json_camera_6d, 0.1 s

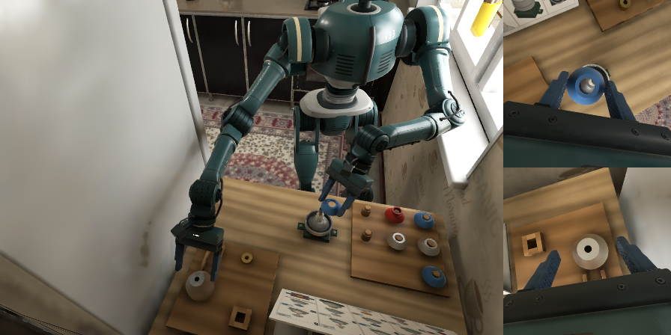R -144 266 749, -14 97 18, -96 -18 24, 88. L 224 104 810, -37 84 41, -59 -55 59, 57. Base. Camera 820, -6 -68 -73
{"right": {"position": [-0.144, 0.266, 0.749], "rotation": [-0.262, 0.138, -0.955, -0.955, -0.179, 0.236], "gripper": 0.088}, "left": {"position": [0.224, 0.104, 0.810], "rotation": [-0.714, 0.023, -0.700, -0.594, -0.548, 0.588], "gripper": 0.057}, "base": [0.000, 0.000, 0.000]}

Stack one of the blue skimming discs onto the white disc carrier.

{"right": {"position": [-0.144, 0.266, 0.749], "rotation": [-0.262, 0.138, -0.955, -0.955, -0.178, 0.236], "gripper": 0.088}, "left": {"position": [0.203, 0.102, 0.815], "rotation": [-0.725, 0.012, -0.688, -0.575, -0.559, 0.597], "gripper": 0.051}, "base": [0.000, 0.000, 0.000]}
